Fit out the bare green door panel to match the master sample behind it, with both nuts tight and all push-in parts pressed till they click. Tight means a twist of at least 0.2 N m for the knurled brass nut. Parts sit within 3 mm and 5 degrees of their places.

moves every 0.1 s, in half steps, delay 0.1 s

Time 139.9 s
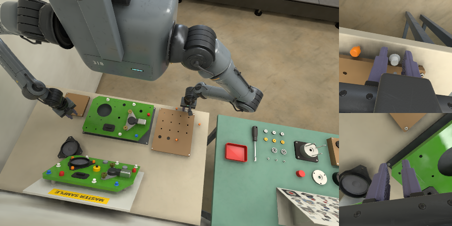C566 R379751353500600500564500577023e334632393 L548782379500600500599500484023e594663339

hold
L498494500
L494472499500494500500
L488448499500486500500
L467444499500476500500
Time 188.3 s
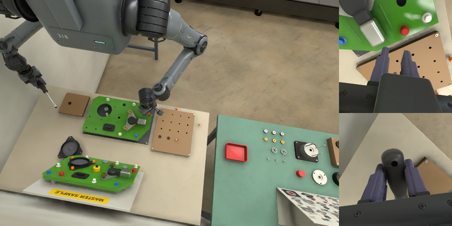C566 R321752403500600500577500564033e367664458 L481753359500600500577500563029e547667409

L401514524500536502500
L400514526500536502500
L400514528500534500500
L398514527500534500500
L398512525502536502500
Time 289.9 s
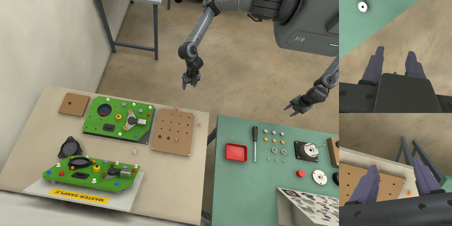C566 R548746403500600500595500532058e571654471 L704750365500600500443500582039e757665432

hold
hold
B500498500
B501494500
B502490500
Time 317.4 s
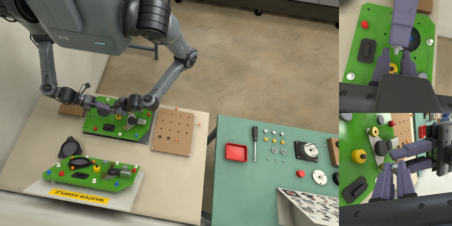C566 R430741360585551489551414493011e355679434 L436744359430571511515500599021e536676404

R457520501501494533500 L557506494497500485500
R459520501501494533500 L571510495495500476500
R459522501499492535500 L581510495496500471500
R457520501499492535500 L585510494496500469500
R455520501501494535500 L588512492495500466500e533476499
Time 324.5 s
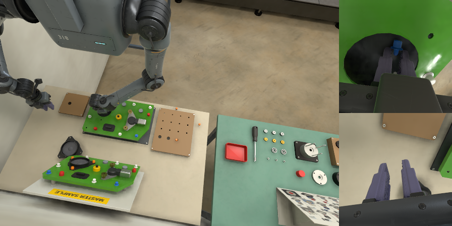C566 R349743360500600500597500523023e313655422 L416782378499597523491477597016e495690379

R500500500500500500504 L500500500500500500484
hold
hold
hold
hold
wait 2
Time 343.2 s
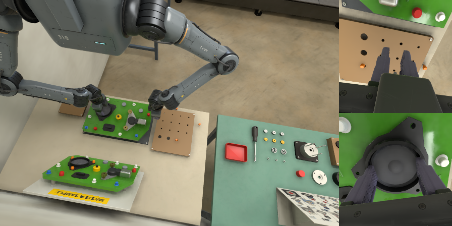C566 R415771372500600500514500599067e342673357 L500750354500600500515500599022e570650376

hold
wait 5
R500500500502500500490
R500500500502500500490
R498500500502500500490
R500500502500500498490
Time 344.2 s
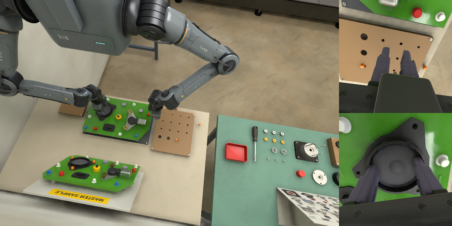C566 R415771372500600500514500599057e343673357 L500750354500600500515500599022e570650376

R500500502500500498497
hold
R500500498
hold
hold
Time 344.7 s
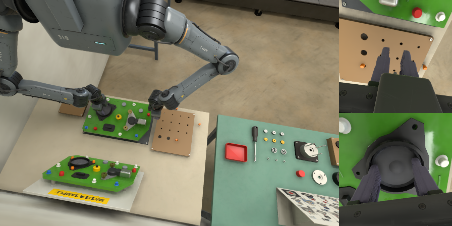C566 R415771372501600501514499599054e342673357 L500750354500600500515500599022e570650376

hold
R495470495e493494496 L512506511500486500507
R486442487500502500500e480488496 L524514520500470500500
R462442467500504502500e460474494 L528516524500466500500
R439456448500506502500 L528514524500464500500
R428470436500506500500 L526514524500464500500
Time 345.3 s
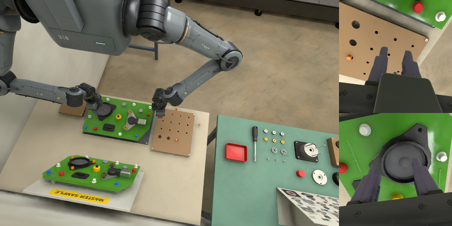C566 R407759365500600500517500599054e334667356 L506754359500600500490500599029e573645379

R426480433500506500500 L528516522500466500500
R426484433 L528516524500466500500
R426484433500504500500 L528514524500464500500
R424486433500506500500 L530514525500464500500
R424486433500506500500 L528516524498464500500
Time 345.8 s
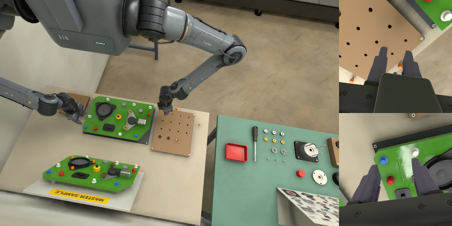C566 R388755348500600500521500598054e320656356 L513757365500600500460500592029e575641382

R426486433500506500500e465456503 L528516524498466500500
R424486433500506502500e469458500 L528514524500466500500
R427486431500506500500e474464505 L528514522500464500500
R426486433500506500500e478466506 L528516524500464500500
R428486436500506500500 L525516526500466500500
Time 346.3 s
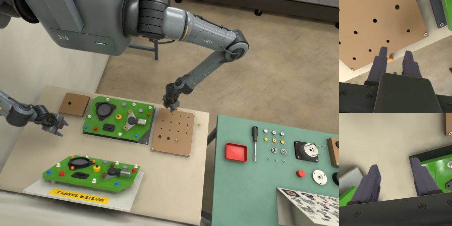C566 R368751329500600500527500596054e311644358 L520762372500600500431500573029e576637385

R435488441 L526516524500466500500
R450490455500504500500 L528518522500464500500
R466492468 L526518524500464500500
R483496484 L524520521500464500500
R495500497 L524524521500466500500
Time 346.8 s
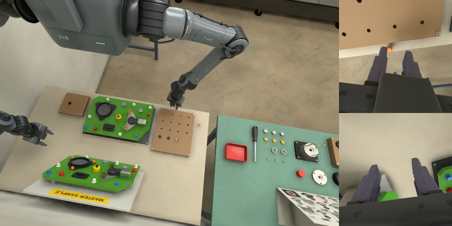C566 R354748316501600500530499595054e308638358 L528767379500600500411500545029e576636389

L523528519500466500500
L517530516500466500500
L509532508500474500500
L503532503500486500500
L500520500500494500500
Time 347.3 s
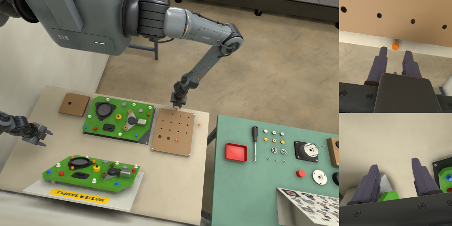C566 R353748316500600500530500595054e307638358 L532776382500600500401500517029e572641396

L500506500
hold
hold
L500506500
L500512500
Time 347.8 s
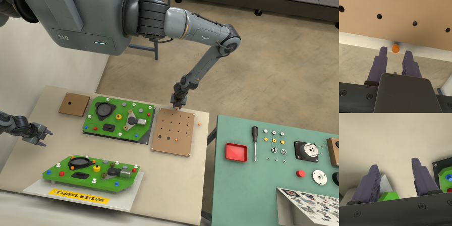C566 R354748316500600500530500595054e307638358 L532777382500600500401500516029e572642397

L500518500
L500520500
L500516500
L500510500
hold
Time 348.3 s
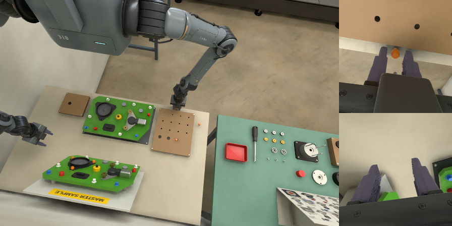C566 R354748316500600500530500595054e307638358 L532782382500600500401500516029e569645398

hold
hold
L500500500500500500471
hold
hold
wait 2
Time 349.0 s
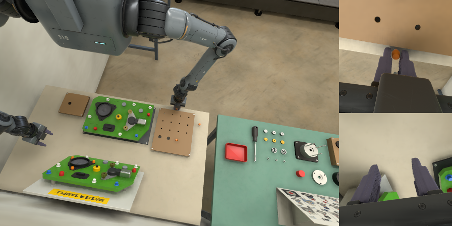C566 R354748316500600500530500595054e307638358 L532782382500600500401500516013e569646398

hold
L498482502500502500500
L494450501500506500500
L476430499500512500500
L444432496500516500500
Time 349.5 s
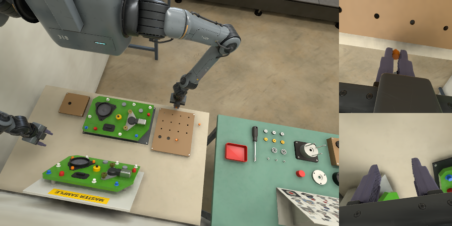C566 R354748316500600500530500595054e307638358 L531774382500600500402500520012e572642397

L417448497500520500500
L402466498500522500500
L396478496500522500500
L395482496500522500500
L395484496500520500500
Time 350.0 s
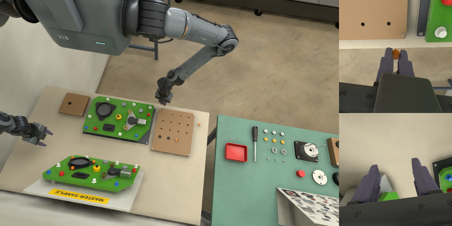C566 R354748316500600500530500595054e307638358 L503763381500600500409500541012e568647400

L396484496500520500500
L395484496500522500500
L395484496500522500500
L396484496500520500500
L396486496500520500500
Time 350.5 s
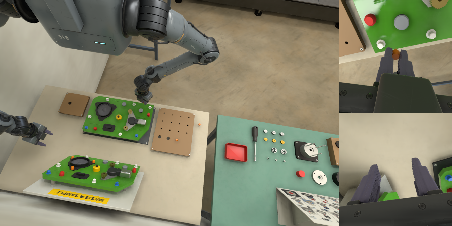C566 R353748316500600500530500595054e307638358 L474758380500600500419500558012e554666397

L397486494500522500500
L396484496500522500500
L396486498500520500500
L394488498500520500500
L400502497502522500500
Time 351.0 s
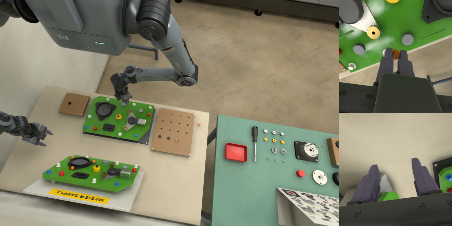C566 R354748316500600500530500595054e307638358 L445754379500600500432500573012e531683377

L413526498502520500500
L440540502500516500500
L473540500
L494530499500504502500
L502514500
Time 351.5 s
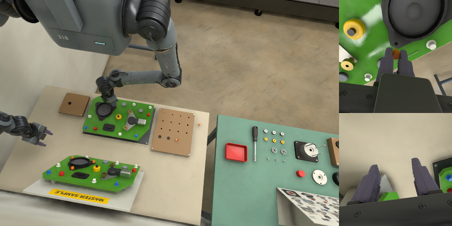C566 R354748316500600500530500595054e307638358 L432763379500600500442500581012e518688383

hold
hold
hold
L500510502
L500520502
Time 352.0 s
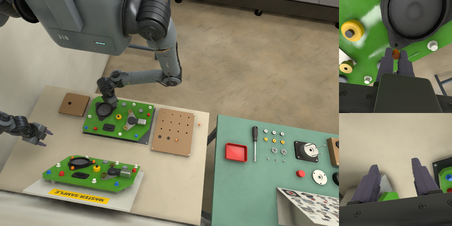C566 R354748316500600500530500595054e307638358 L432764378500600500442500581012e518687383

L500520502
L500514500
L500512500
L500512500
L500512500
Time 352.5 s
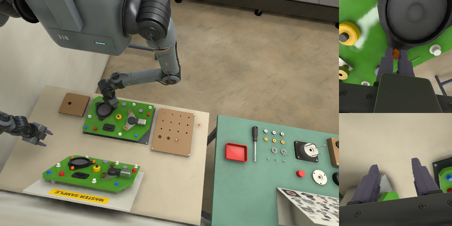C566 R353748316500600500530500595054e307638358 L432769379500600500442500581012e516688386

L500510500
L500510500
L500510500
L500510500
L500510500
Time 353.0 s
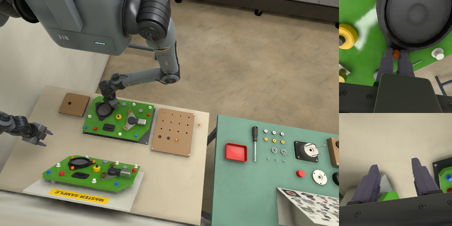C566 R354748316500600500530500595054e307638358 L432771379500600500442500581012e516688387

L502510500
hold
hold
L502504500500500498517
L502500500
hold
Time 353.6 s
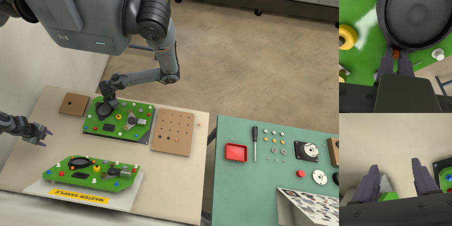C566 R353748316500600500530500595054e307638358 L432771379500600500442500581012e515688387

hold
hold
hold
hold
L500494498
L511468498500502500500
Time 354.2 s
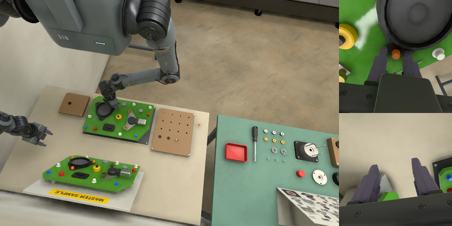C566 R353748316500600500530500595054e307638358 L432771379500600500442500581029e516688387

L528446496500504500500
L562456489500508500500
L589476484500510500500
L602494483500510500500
L602502481500510500500
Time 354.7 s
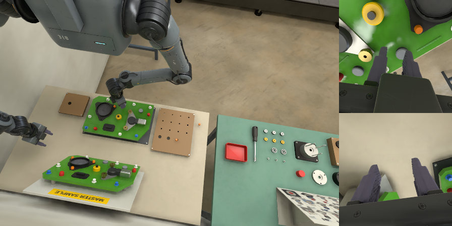C566 R354748316500600500530500595054e307638358 L450762375500600500448500585029e535681386

L602506481500512500500
L604506481500512500500
L604506481500510500500
L602506481500510500500
L602506481500510500500
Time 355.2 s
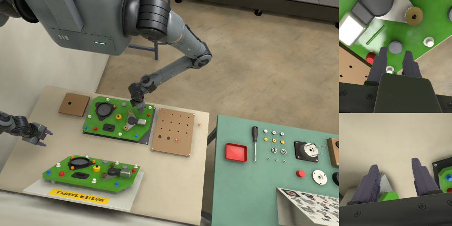C566 R354748316500600500530499595054e307638358 L476763371500600500456499590029e549669399

L603506479498510500500
L603506479498510500500
L602506481500512498500
L602506481500512498500
L602506481500510500500
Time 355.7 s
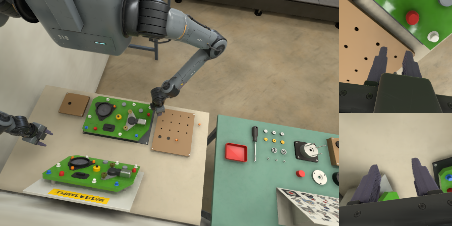C566 R353748316500600500530500595054e307638358 L507765365500600500468500595029e565651401

L604506481500510500500
L602506481500510500500
L600506480500510500500
L602506481500510500500
L602506481500510500500
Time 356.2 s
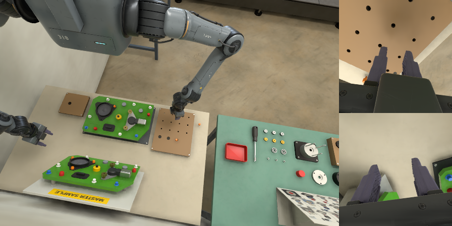C566 R354748316500600500530500595054e307638358 L533766360500600500476500597029e573640393

L602506481500512500500
L602506481500512500500
L602510483500510500500
L592524483500510498500
L577536486500510498500
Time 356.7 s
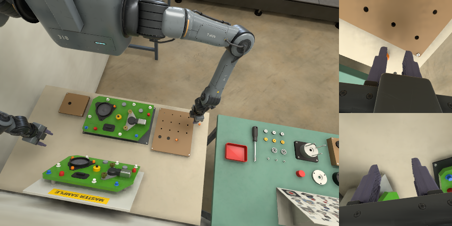C566 R354748316500600500530500595054e307638358 L564770355500600500487500599029e578632384

L544538493
L516532499500502500500
L502520500
hold
hold
